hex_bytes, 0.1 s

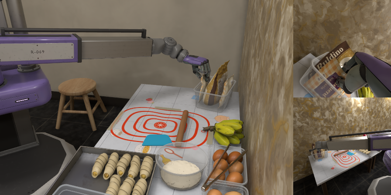R 260 478 1167, 35 91 -23, 85 -41 -33, 1, tips 13 34 122, 23 49 119, 6 50 123, -8 29 64, -17 31 56. Camera 589, -1 44 90, 100 3 0

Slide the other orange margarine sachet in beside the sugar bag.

800800800800800800FFF7FB7D580D80C82480C7FE83080C8067FC81C8027F9816
